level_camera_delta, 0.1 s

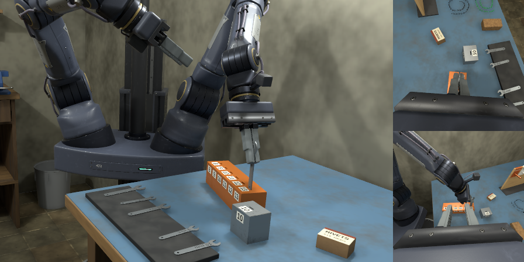R -26 56 859, 76 58 30, 36 0 -93, 30. L 136 254 844, 15 87 -47, -95 0 -30, 2. Camera 383, 1 23 97, 100 -6 0

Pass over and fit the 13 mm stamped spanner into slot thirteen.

R500500500 L500507501500500500499
